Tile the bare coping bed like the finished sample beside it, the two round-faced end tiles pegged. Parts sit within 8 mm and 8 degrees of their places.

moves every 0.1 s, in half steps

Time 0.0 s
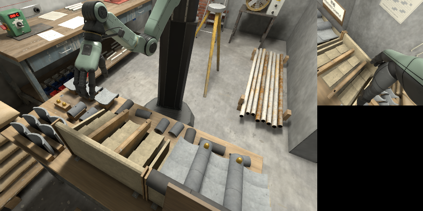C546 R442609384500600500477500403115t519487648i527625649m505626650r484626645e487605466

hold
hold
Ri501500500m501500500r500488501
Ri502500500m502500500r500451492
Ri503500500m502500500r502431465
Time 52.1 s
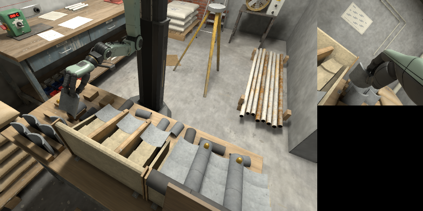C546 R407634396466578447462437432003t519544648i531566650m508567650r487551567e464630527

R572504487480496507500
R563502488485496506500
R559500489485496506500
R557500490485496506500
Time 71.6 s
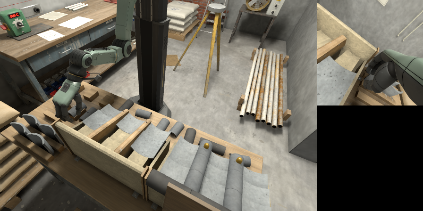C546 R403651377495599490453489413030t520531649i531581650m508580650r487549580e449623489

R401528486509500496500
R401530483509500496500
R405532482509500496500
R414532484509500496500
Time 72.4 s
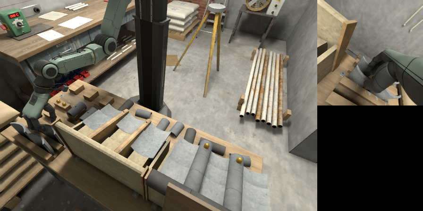C546 R373662373500600500453500412030t520531649i531581650m508580650r487549580e430610474

hold
hold
hold
hold
R500508500t500504500i500496500m500497500
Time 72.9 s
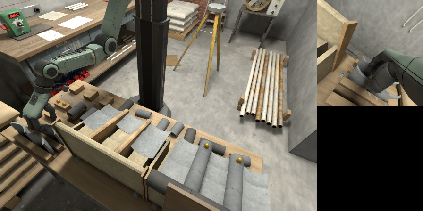C546 R374662373500600500453500412030t520531649i531581650m508580650r487549580e430610474

R500518500t500505500i500495500m500496500
R500524500t500505500i500495500m500496500
R500526500t500504500i500495500m500496500
R500522500t500504500i500495500m500496500
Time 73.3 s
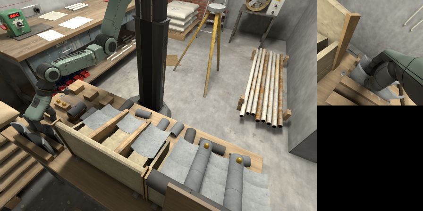C546 R374667373500600500453500412019t520537649i531574650m508576650r487549580e430610474

R501514502t500504500i500495500m500495500
Rt500504500i500494500m500495500
Rt500504500i500494500m500495500
Rt499505500i500494500m500495500
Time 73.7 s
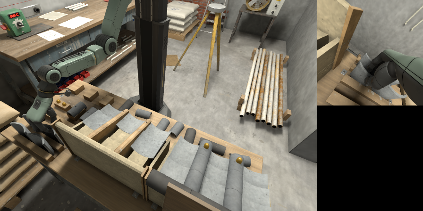C546 R374669373500600500453500412008t520541649i531568650m508569650r487549580e430611474

R499500498502500499500t499500500i500498500m500495500
Rt500502499i500497499m500499500
Rt501511497i499494498m500497498r500500498
Rt502520494i498491497m500494497r500500496
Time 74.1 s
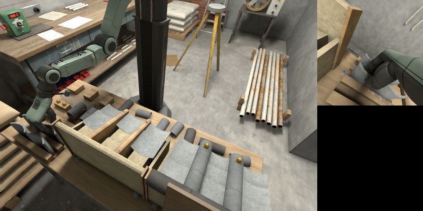C546 R374669373500600501453501412006t520541649i531565650m508567650r487549579e430610474

Rt502524491i497489495m499491495
Rr500500496
Rt503523492i497488495m499490495r500500497
R500498500r500500497
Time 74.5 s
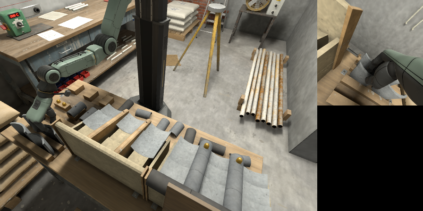C546 R374669373500600501453501412003t519544648i530566650m508567649r487549574e430610474

R500490500r500501497
R500478500
R500452500497500502500i498487495r500501497
R502428503495500504500
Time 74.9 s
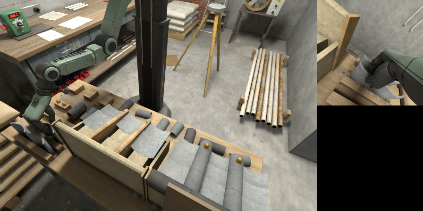C546 R374664373500600500453500412003t519544649i531566650m508567649r487550571e430611474

R506408505488500507500r500501497
R513400511480500510500
R528408522478500511500
R544420530481502511500
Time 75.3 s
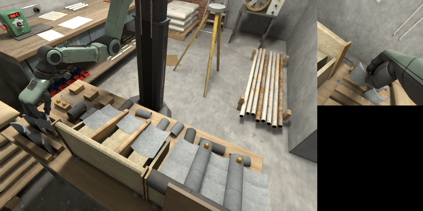C546 R376643375493599487453485413003t520544649i531566650m508567650r487551568e435616481

R563438538479502513500
R579452544478500514500
R592462542477500512500
R598466535477502512500
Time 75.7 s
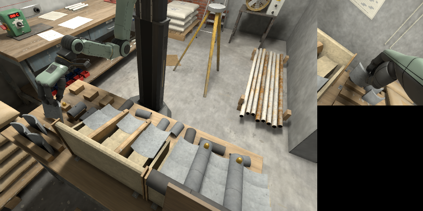C546 R392631383483594470455466418003t520544649i531566650m508567650r487551568e448625496

R602472527478502511500
R603476516478500511500
R605480505478498514500
R606484497478498514500
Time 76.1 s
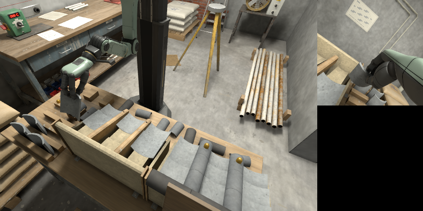C546 R414625386473585455458448425003t520544649i531566650m508567650r487551568e459629512

R606488489477498512500
R606494482478498511500
R601500479478498511500
R595504478478498511500
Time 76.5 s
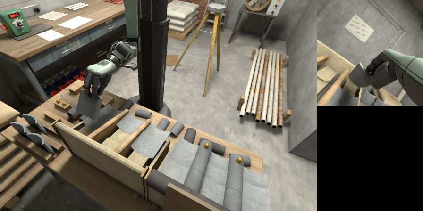C546 R437623383466574441465432435003t520544649i531566650m508567650r487551568e463630519

R591510478480498510500
R588514478480498510500
R588520478481498509500
R585532478483498507500
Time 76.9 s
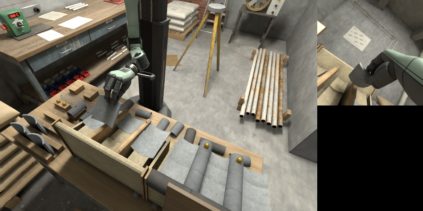C546 R457626377462562431471421446003t520544649i531566650m508567650r487551568e465630518

R575538480488498507500
R549536486
R526526491497498500500
R508512497
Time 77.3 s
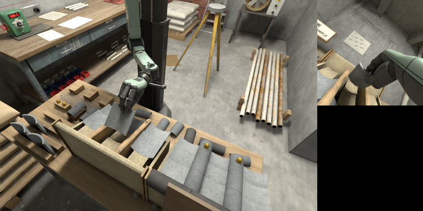C546 R469633374460556427474417451003t520544649i531566650m508567650r487551568e467630513

hold
hold
hold
hold
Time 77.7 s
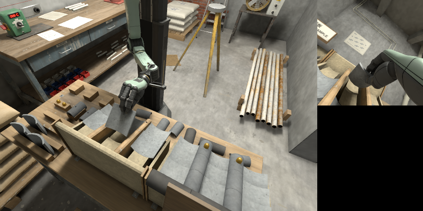C546 R469634374461556427473417451003t520544649i531566650m508567650r487551568e467630514

Rt504522492m499489494r500501499
hold
hold
R500510500500502500500
R498524497499502498500
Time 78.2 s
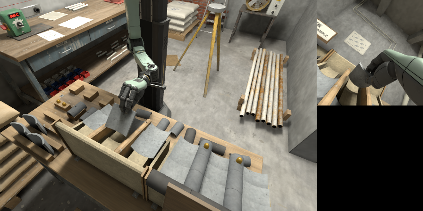C546 R469635374461556427473417451003t520544649i531566650m508567650r487552567e467630513

R495538494498502497500
R494546492496504498500
R495552494495500504500
R499554496496496508500
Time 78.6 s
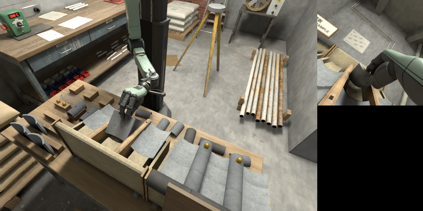C546 R468645372460555426472416453003t520544649i531566650m508567650r487552567e468629511

R501554502493498508500
R501550504490500507500
R502540503494498505500
R500528500497500502500i497488496m499491497
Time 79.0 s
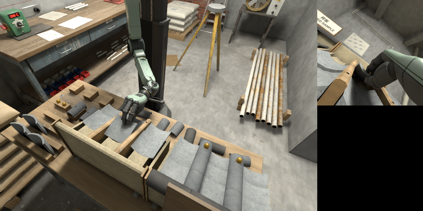C546 R469655373458548423478412458004t520542649i531565650m508565648r487552567e468629509

R498514497498500501500
R498506497
hold
hold
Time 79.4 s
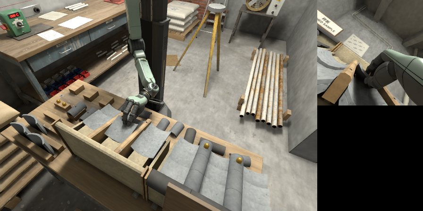C546 R469656373458546422479411459004t520541650i531564650m508565649r487552567e469629509

R496508495510502493500t502513496i499495498m500497498
R494510492517502490500t500501500i500501500m500499500
R492506489525500487500t500501500m500501500
R491500484530500483500t500502499
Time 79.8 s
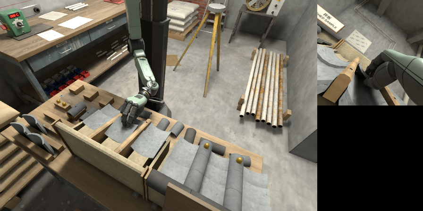C546 R468658372460553426475415453010t519536650i531564650m508566649r487552567e468629509

R491494484530500483500t501504499i500501500m500501500
R491494484530500483500t501505499i500502500
R493498488530500483500t501504498i500506500m500504500r500500501
R497502492533500484500t501505497i501514500m499508500r500498506
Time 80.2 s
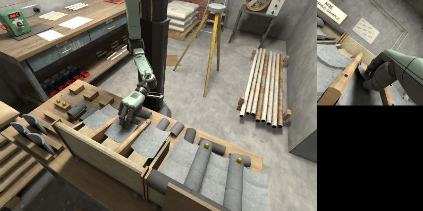C546 R467658371468575441464433435021t519528651i531568650m509570649r487552567e468629508

R501506502530500483500t501504497i501517500m499513500r500497508
R507508512524500485500t501501497i499516499m499515500r500497508
R508508514516500491500t501498498i499508500m499514500r500499506
R505504506i499501500m500507500r500500504
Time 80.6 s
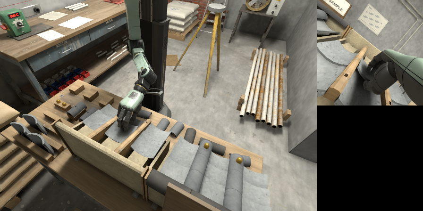C546 R468660373475586455459449424039t520529647i530586650m507588649r487548577e468629506

R500500497502498499500t500497500m501498500
R496500491t500499501m501495501r500500501
R495498489r500500501
Rt500501501
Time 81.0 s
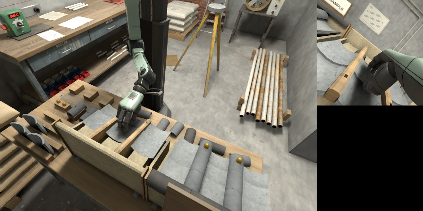C546 R468660371476587456459450424040t520526648i530585650m508586650r487548579e468628505

Rt500502501m500499500
hold
Rt500502501
hold
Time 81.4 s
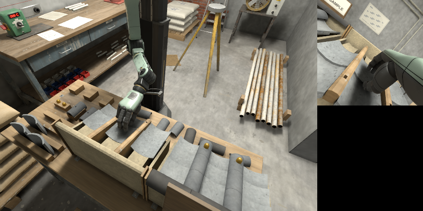C546 R468660371476587456459450424038t520528649i530585650m508585650r487548580e468628505

R500498500t499500500i500497500m500496500
R501492504t500504499i500499500m500499500
R499474513502500499500t500510498i500497500m500497499r500500498
R493454525504500499500t501510498i500497500m500497499r500500497
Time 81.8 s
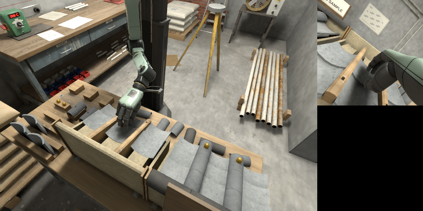C546 R468655373477587457459451423028t520534648i530582650m508582649r487548578e468628506

R468444531508500497500t501508498i500497499m500496499r500500496
R434448531511500495500t500495501i500499500m500500501r500500502
R409460524511500495500m500501501
R394476518511502495500
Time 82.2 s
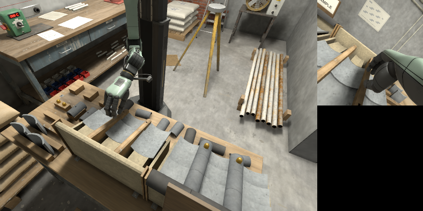C546 R453646380480591463457458420029t520532648i530581650m508581650r487548579e465629509

R391490513511502495500
R391498510511500495500
R391504510511500495500
R390506509511502495500
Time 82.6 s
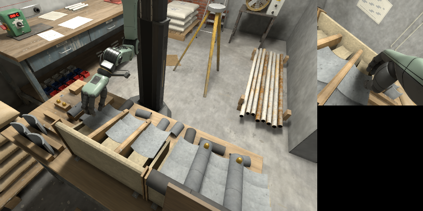C546 R431646382484594470456467417030t520531649i530580650m508581650r487548580e460629507

R389508507511502495500
R390510506511500495500
R390510506511500495500
R390510506511502495500
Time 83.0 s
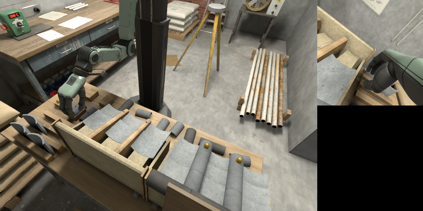C546 R404648384490597480454477414030t520531649i530580650m508581650r487548580e453627500

R390512506512502496500
R390512506510500497500
R390514506509500496500
R390516506511502495500
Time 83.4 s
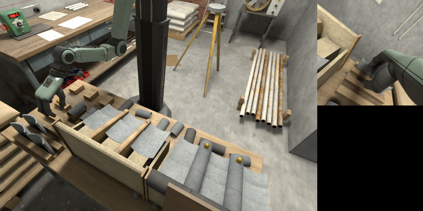C546 R380651385494599488453486413030t520531649i530580650m508581650r487548580e441622491

R391518507511502495500
R391522507511500495500
R397528508510500497500
R400532509510500497500
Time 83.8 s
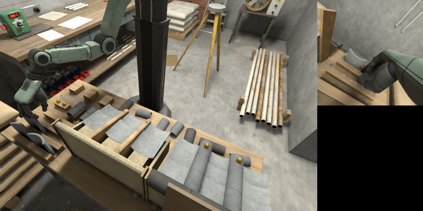C546 R357657387498600497453496412030t520531649i530580650m508581650r487548580e426614483

R417532509508500497500
R442524505506502498500
R468516504
R488506501
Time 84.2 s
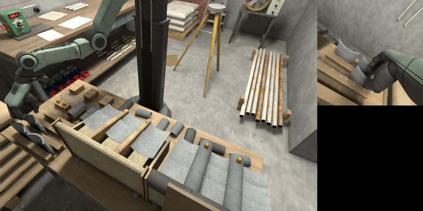C546 R345662389501600501452501412030t520531649i530580650m508581650r487548580e416606478

hold
hold
hold
hold
R500500497
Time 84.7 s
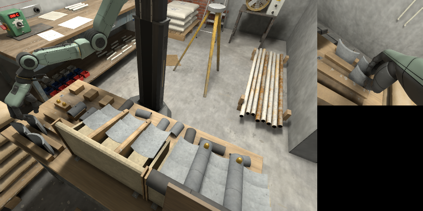C546 R345662389500600500452500412030t520531649i530580650m508581650r487548580e416606478

hold
R502500499
hold
hold
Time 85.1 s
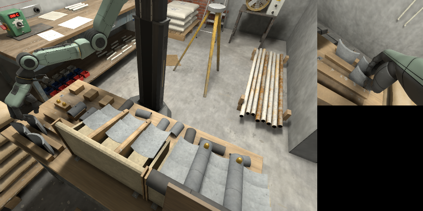C546 R345662388500600500452500412030t520531649i530580650m508581650r487548580e416606478

R500508500500498500500t500502500i500499500m500498500
R500516500t500505500i500496500m500495500
R498522501t500505500m500495500
R498524501t500505500i500496500m500495500
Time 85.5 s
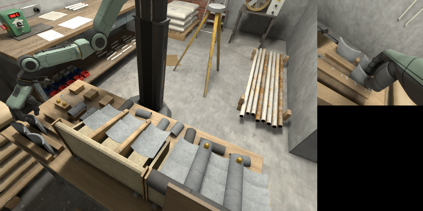C546 R345666388500600501453500412021t520536649i530577650m508576650r487548580e416606478

R500520500t500504500i500496500m500495500
R500514500t500504500i500496500m500495500
Rt500504500i500496500m500495500
Rt499504500i500496500m500495500
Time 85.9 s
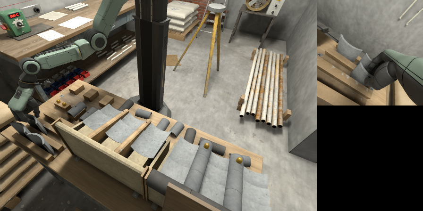C546 R345669388500600500453500412011t520541649i530572650m508569650r487548580e416606478

Rt499504500i500495500m500495500
Rt500499500i500495500m500494500
Ri500495500m500499500
Ri500495500
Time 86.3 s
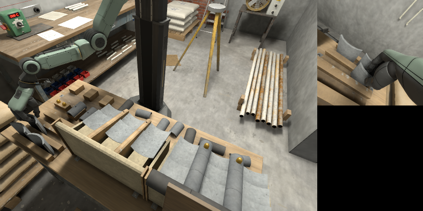C546 R345668388500600500453500412007t520540649i530566650m508566651r487548580e416606478

Rt500502500m500498499
Rt500511497i499497498m499494497r500500499
R500498500t501519494i499495497m499491496r500500496
R502490499t502524492i498492496m499489495
